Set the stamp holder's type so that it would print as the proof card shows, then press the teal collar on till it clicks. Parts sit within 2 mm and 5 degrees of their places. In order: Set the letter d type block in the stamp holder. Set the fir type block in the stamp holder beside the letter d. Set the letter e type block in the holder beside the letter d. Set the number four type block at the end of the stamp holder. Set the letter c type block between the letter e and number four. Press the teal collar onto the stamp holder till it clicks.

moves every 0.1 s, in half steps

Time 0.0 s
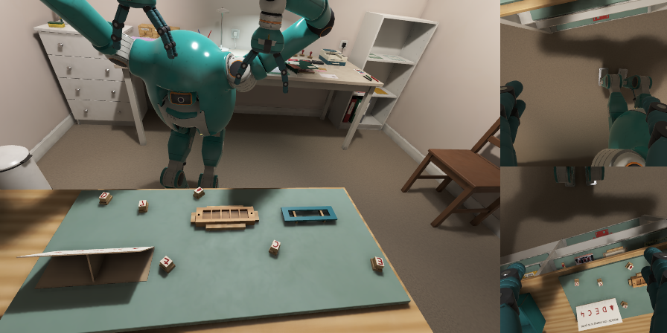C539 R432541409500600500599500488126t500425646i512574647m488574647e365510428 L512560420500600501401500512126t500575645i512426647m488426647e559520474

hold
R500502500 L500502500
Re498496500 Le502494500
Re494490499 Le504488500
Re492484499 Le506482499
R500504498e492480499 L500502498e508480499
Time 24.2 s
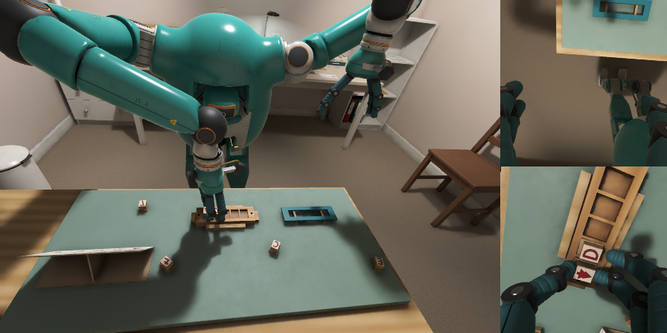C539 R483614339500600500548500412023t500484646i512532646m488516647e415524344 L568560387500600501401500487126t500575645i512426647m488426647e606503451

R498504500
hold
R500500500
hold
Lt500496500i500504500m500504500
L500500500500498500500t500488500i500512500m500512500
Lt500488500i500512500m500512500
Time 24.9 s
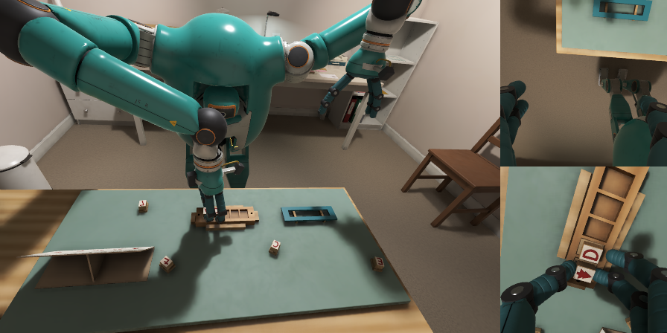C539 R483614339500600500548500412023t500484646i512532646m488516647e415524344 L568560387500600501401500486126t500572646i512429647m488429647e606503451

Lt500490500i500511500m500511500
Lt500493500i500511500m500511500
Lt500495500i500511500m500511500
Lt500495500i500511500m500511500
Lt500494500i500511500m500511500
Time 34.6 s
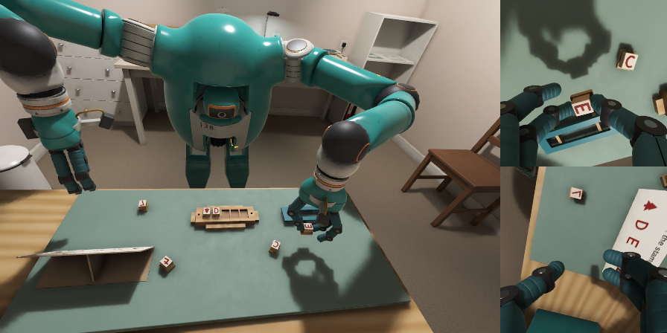C539 R421585332500600500547500412042t500470646i512530646m488529647e362515376 L538606326500600500408500540022t500515645i512468646m488484647e593549379

L393494530500594500500
L393494530502594500500
L391492529502592500500
L393492530500592500500
L397496530500590500500
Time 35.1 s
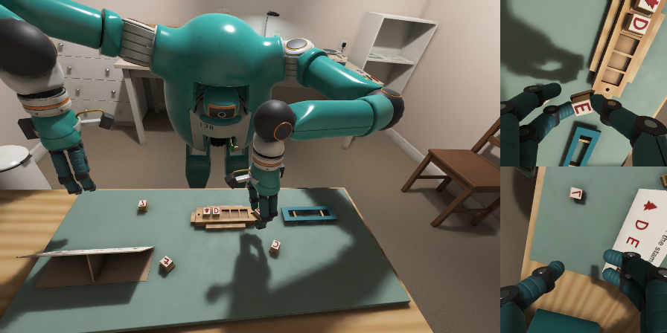C539 R421586332500600500547500412042t500470646i512530646m488529647e363515376 L509605335500600500473500596022t500515645i512468646m488484647e578550369

L407500528500580500500
L420504521502568500500
L441508516502552500500
L458510510500536502500
L479510505500518502500
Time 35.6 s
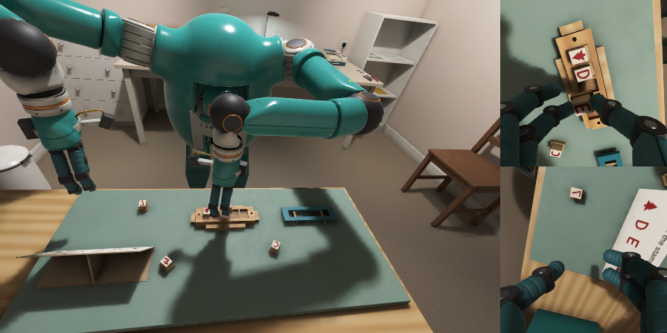C539 R421586332500600500547500412042t500470646i512530646m488529647e363515376 L492606340500600500523500597022t500515645i512468646m488484647e564551363

L494510503500508500500
L498508502500502500500
hold
hold
hold
L502502502
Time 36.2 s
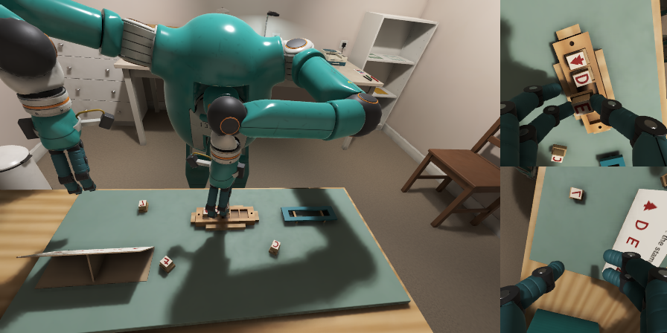C539 R421586332500600500547500412042t500470646i512530646m488529647e362515376 L492608340500600500525500597022t500515645i512468646m488484647e563552362

L501508504500502500500
L499514506
L499518506500502500500
L499518504
L500514502
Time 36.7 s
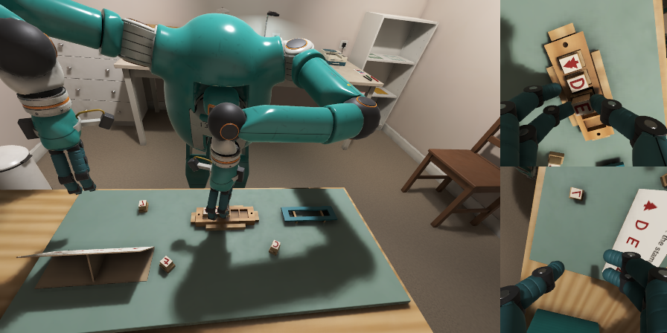C539 R421586332500600500547500412042t500470646i512530646m488529647e362515376 L492611341500600500526500596022t500515645i512468646m488484647e563554363

hold
hold
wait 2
L502502500
L502506500
L500510500500502500500
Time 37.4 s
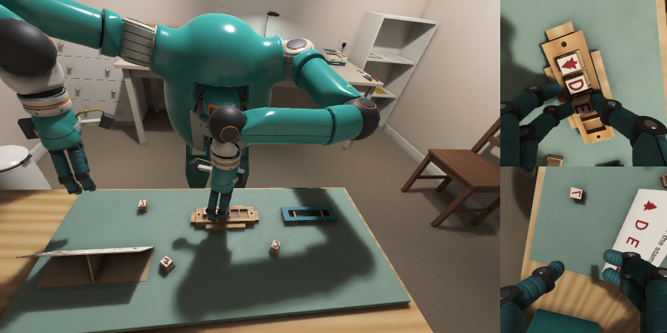C539 R421586332500600500547500412042t500470646i512530646m488529647e362515376 L492613341500600500526500596022t500515645i512468646m488484647e564555363

L500510500
L500508500
L500504500
hold
hold
L500500500500498500500t500500501m500501499
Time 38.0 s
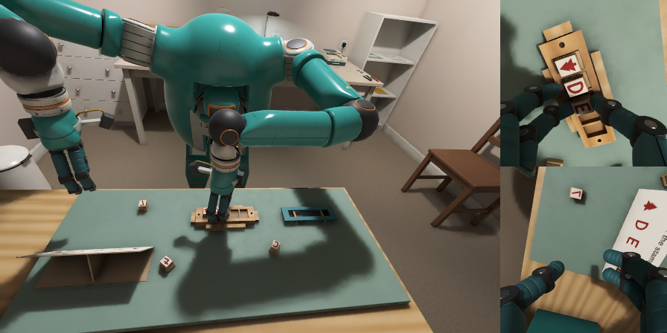C539 R421586332500600500547500412042t500470646i512530646m488529647e362515376 L492614342500600500527500596022t500515645i512468646m488484647e564555363

Lt500500501m500501500
L500500500500498500500t500501500i500499500m500499500
L500498500t500501499i500497500m500498500
L500490500t500503499i500496500m500497500
L498482498t500504499i500495500m500496500
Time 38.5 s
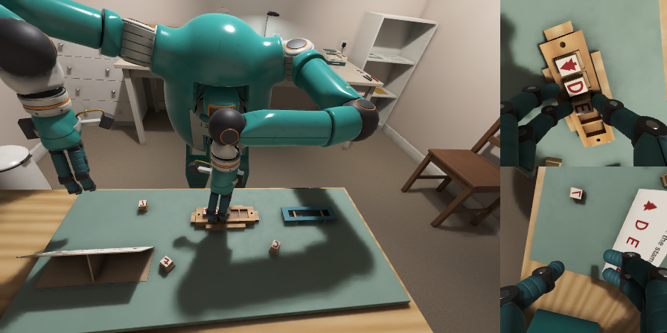C539 R421586332500600500547500412042t500470646i512530646m488529647e362515376 L492613342500600500526500597028t500518645i512466646m488482647e564555363

L491474491500496500500t500511500i500494500m500489499
L483470479500488500500t500510500i500497500
L472468466500474500500i500501500
L460470452500464500500i500504500m500497500
L448478436500454500500i500506500
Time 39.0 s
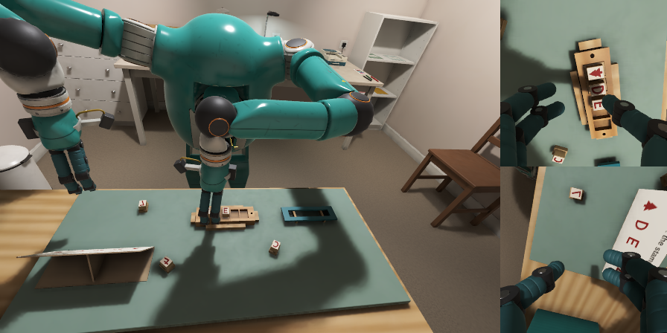C539 R421585332500600500547500412042t500470646i512530646m488529647e363515376 L486606334500600500508500600045t500529645i512463646m488471646e556551360

L438488423498444500500i500507500
L434496420498442500500i500506500
L434500420498442500500
L443506430498448502500
L453512443498458502500
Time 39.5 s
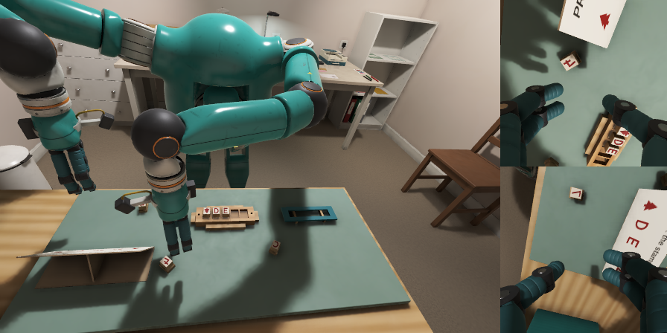C539 R421586332500600500547500412042t500470646i512530646m488529647e363515376 L469605314500600501458499591042t500530645i512470646m488471646e528548359

L468516457498470500500
L480516471496480499500
L490514484496490499500
L497512494498496500500
L498508498
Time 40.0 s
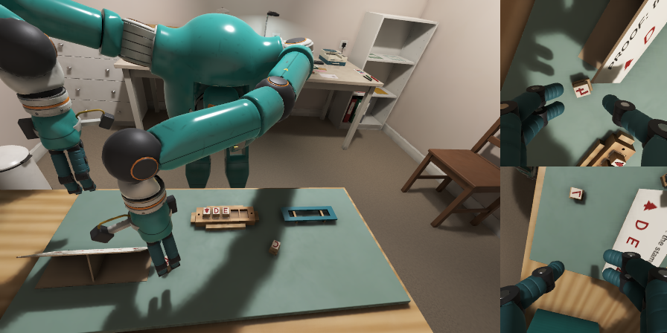C539 R421586332500600500547500412042t500470646i512530646m488529647e363515376 L464608307500600500443500582042t500530645i512470646m488471646e514548362

hold
hold
hold
L502506500t500497500i500504500m500503500
L500512500i500503500
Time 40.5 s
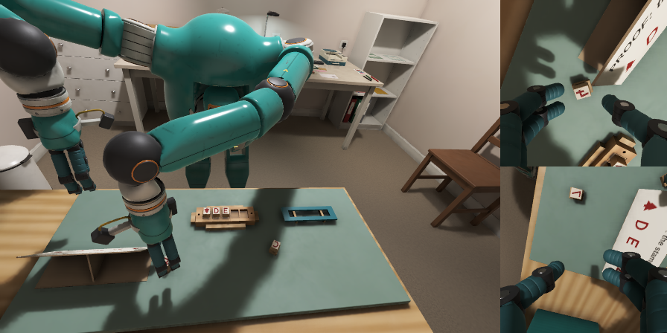C539 R421586332500600500547500412042t500470646i512530646m488529647e362515376 L464610307500600500443500582039t500528645i512472646m488472646e514549362

L500520498t500486496i500511497m500511497
L500526498500502500500t500497500i500503500m500503500
L500530498t500489497i500509498m500509498
L498528498t500506502i500496501m500496501
L500522500i500496501m500496501
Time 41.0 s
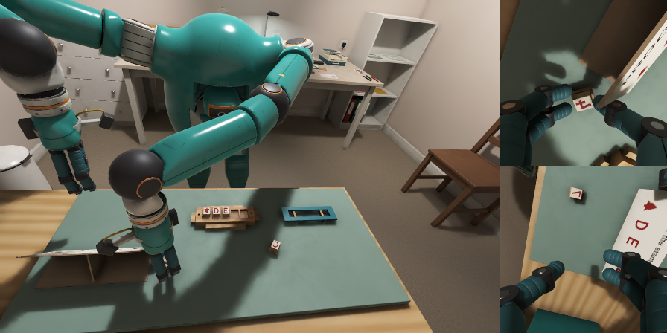C539 R421586332500600500547500412042t500470646i512530646m488529647e362515376 L463617307500600500444500583026t500521644i512478645m488478645e512552363

L500514500
hold
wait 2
Lt500490500i500493500m500510500
hold
Lm500509500
